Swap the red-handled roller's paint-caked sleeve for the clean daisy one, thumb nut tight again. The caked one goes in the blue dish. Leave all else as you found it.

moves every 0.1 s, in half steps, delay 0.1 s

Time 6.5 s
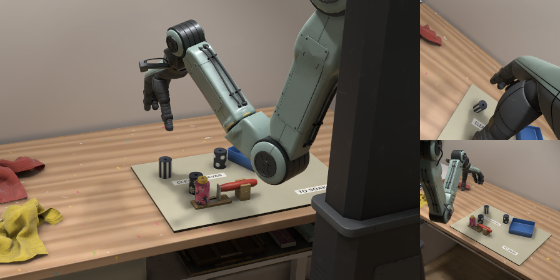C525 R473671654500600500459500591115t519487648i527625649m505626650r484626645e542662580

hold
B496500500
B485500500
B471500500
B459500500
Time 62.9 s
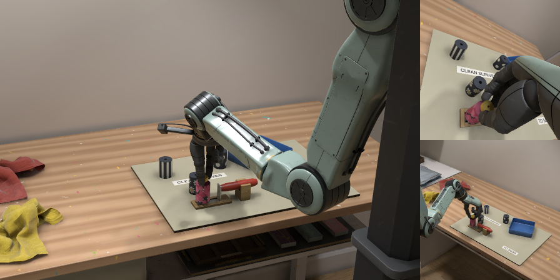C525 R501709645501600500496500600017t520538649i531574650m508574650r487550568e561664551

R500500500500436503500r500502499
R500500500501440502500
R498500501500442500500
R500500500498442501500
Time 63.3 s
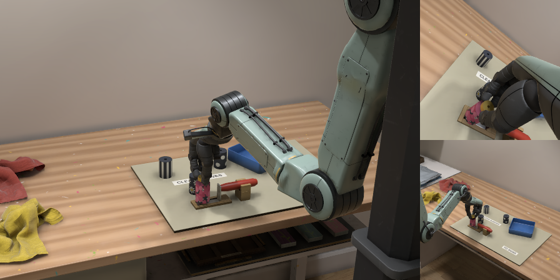C525 R501709645501600500452500588017t520538649i531574650m508574650r487552567e565665549

R500500500498442501500
R501500502501442502500
R501500502501440502500
R500500500500438500500
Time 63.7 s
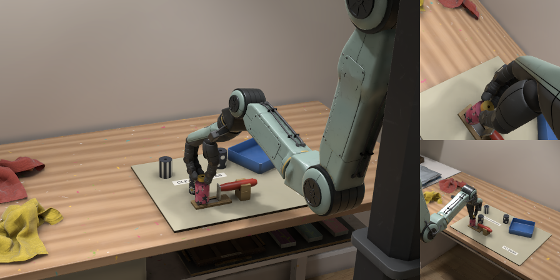C525 R501709645500600501422499563017t520538649i531574650m508574650r487552567e566664554

R498500501500436500500
R498500501497432500500
R500500500497428500500
R501500502500426500500
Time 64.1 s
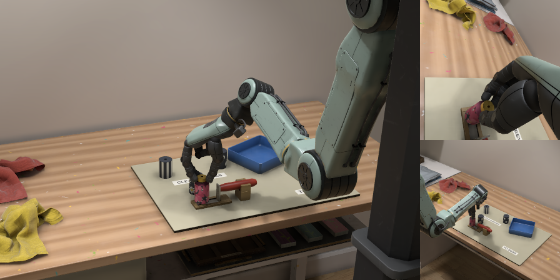C525 R501709646499600501400499509017t519538649i531574650m508575650r487552567e563660566

R501500502500426500500
R500500500499426498500
R499500498499426498500
R500500500499426498500
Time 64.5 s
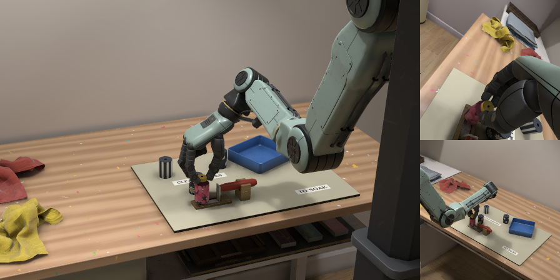C525 R501709646499600501408499461017t519538649i531574650m508574650r487552567e558653581

R500500500499426498500t499511497
R499500498499426498500
R500500497499436496500
R500500497499454496500
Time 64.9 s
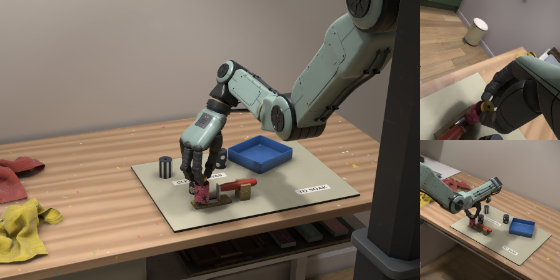C525 R501709646499600500444500417017t518538649i531574650m508575650r487552567e550641595

R500498500499472498500
hold
R502496499
R500492497502500499500
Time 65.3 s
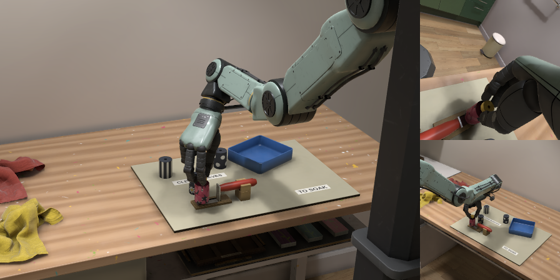C525 R502708646499600500451499413017t518538649i531574650m508575650r487552567e547638598

R499492498t502511497m500494497
hold
hold
hold
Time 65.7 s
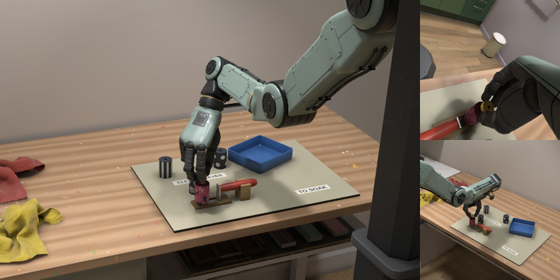C525 R501707646500600500451500413017t518538649i531574650m508574649r487552567e547638597

R500484500
R500468500500504500500
R501452504500514500500
R502444511499522498500
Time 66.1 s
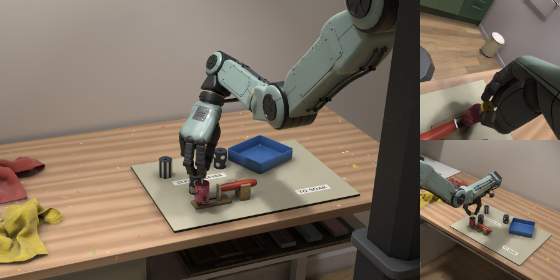C525 R501701646500600501447500415017t518538649i531574650m508574649r487552567e548640596

R503442521499528498500
R503448531500534500500
R504460544498536501500
R504474554498534501500
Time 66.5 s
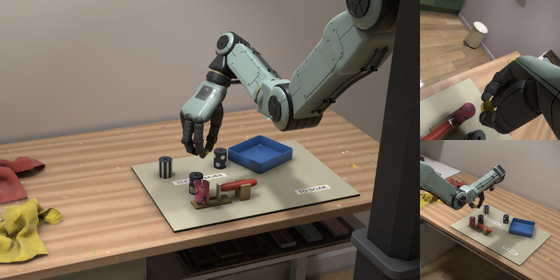C525 R502690653500600500428500430017t518538649i531574650m508574649r487552567e551639598

R507494560500534500500
R505514559500534500500
R506528553501534502500
R504540547503534500500
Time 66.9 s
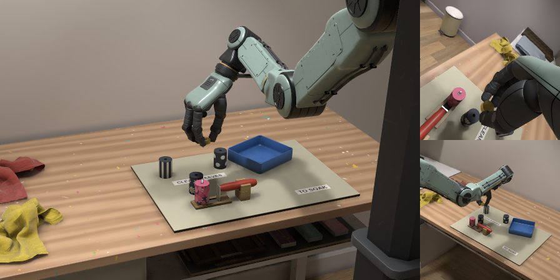C525 R503692665500600499413499451017t518538649i531574650m508574649r487552567e554635603

R505548540503534500500
R505554533503534500500
R502560527503534500500
R503562521502534499500
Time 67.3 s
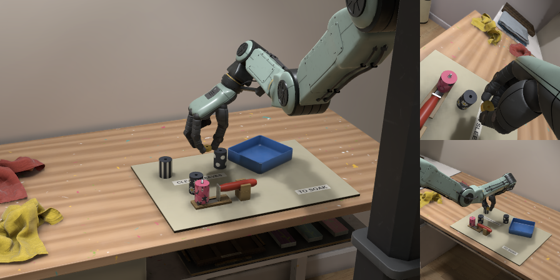C525 R504703673500600500403500476017t518538649i531574650m508574649r487552567e556635604

R503562516500534500500
R500564513503534500500
R499564508503532500500
R500564503503528500500
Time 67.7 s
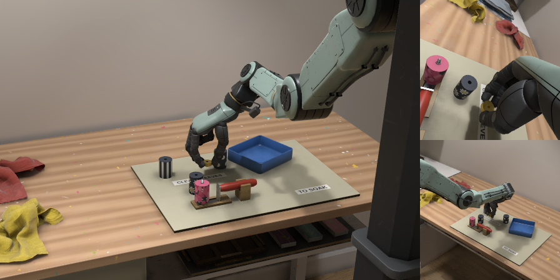C525 R505717676500600499400500501017t518538649i531574650m508574649r487552567e557637602

R501552502503520500500
R500538500503510500500
R499524498
R499512498
